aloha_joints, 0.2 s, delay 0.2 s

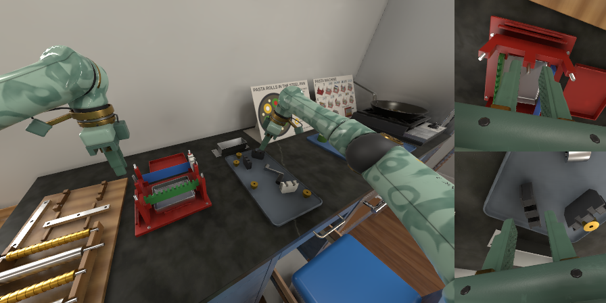R joints 94 31 -70 44 119 -103 -11, 683 -291 1001, 18 26 -95, -83 56 -1, 33. L joints 110 35 -81 88 151 -134 31, 518 183 1096, -4 0 -100, 97 26 -4, 22. Torso joints 294. Base. Head -12 34. Camera 171 -19 1347, 81 -18 -57, -21 -98 0
[1.912, 0.607, -1.417, 1.543, 2.627, -2.347, 0.539, 0.20, 1.648, 0.533, -1.221, 0.775, 2.083, -1.806, -0.195, 0.30, 0.294, 0.000, 0.000, 0.000, -0.215, 0.600]

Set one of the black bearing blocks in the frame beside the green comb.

[1.912, 0.607, -1.417, 1.543, 2.627, -2.347, 0.539, 0.20, 1.642, 0.534, -1.221, 0.781, 2.077, -1.799, -0.193, 0.30, 0.294, 0.000, 0.000, 0.000, -0.214, 0.600]
